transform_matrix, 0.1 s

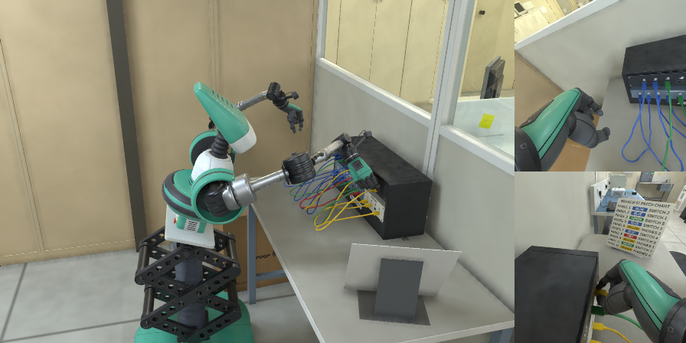R 710 -89 956, 58 -1 -82, -5 -100 -2, 0, tips 7 39 122, 15 60 126, 7 46 63, -10 43 56, -22 42 51. L 488 344 1056, 15 -16 -98, -76 -65 -1, 14, tips 15 -26 124, 15 -67 125, 7 -43 74, -10 -40 66, -21 -39 59. Base. Camera 18 -1687 1776, 13 90 -41, 99 -14 0
right matrix: 0.815 -0.051 0.577 0.710 -0.056 -0.998 -0.009 -0.089 0.577 -0.025 -0.817 0.956; gripper: 0.000; thumb: 0.007 0.039 0.122; index: 0.015 0.060 0.126; middle: 0.007 0.046 0.063; ring: -0.010 0.043 0.056; little: -0.022 0.042 0.051
left matrix: 0.632 -0.760 0.148 0.488 -0.743 -0.650 -0.163 0.344 0.220 -0.007 -0.975 1.056; gripper: 0.014; thumb: 0.015 -0.026 0.124; index: 0.015 -0.067 0.125; middle: 0.007 -0.043 0.074; ring: -0.010 -0.040 0.066; little: -0.021 -0.039 0.059
base: 0.000 0.000 0.000

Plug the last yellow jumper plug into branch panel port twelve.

right matrix: 0.813 -0.041 0.581 0.709 -0.049 -0.999 -0.003 -0.088 0.580 -0.026 -0.814 0.952; thumb: 0.006 0.039 0.122; middle: 0.007 0.045 0.063; ring: -0.011 0.043 0.056; little: -0.021 0.041 0.051
left matrix: 0.633 -0.760 0.145 0.491 -0.742 -0.650 -0.164 0.344 0.219 -0.004 -0.976 1.054; thumb: 0.015 -0.025 0.125; index: 0.015 -0.068 0.125; middle: 0.006 -0.043 0.073; little: -0.021 -0.040 0.059
